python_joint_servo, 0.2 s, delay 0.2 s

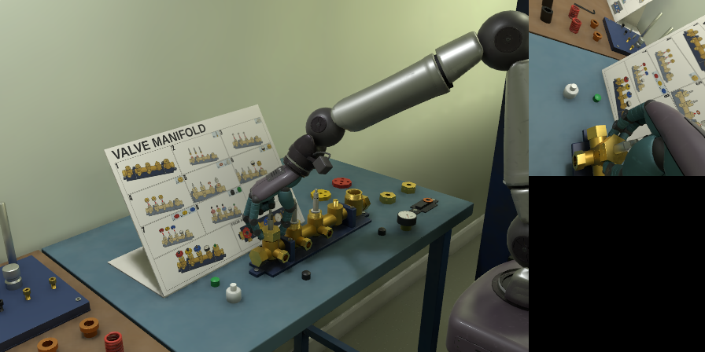R joints 10 21 34 103 15 29 -44, 501 230 84, -1 -1 -100, 61 79 -1, 28, tips 14 25 124, 23 67 125, 6 68 126, -10 43 55, -22 41 51. Torso joints 604. Base. Camera -216 966 632, 65 -65 -38, -71 -70 -1
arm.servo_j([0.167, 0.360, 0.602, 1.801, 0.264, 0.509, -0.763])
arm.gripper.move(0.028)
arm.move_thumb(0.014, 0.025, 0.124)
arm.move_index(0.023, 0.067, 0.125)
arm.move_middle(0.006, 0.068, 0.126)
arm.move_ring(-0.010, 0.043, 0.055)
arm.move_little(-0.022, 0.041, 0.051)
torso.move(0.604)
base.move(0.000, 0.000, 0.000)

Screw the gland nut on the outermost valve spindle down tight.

arm.servo_j([-0.467, 0.249, 0.015, 1.878, -0.246, 0.389, 0.350])
arm.gripper.move(0.014)
arm.move_thumb(0.017, 0.055, 0.113)
arm.move_index(0.021, 0.052, 0.121)
arm.move_middle(0.005, 0.052, 0.119)
arm.move_little(-0.021, 0.041, 0.051)
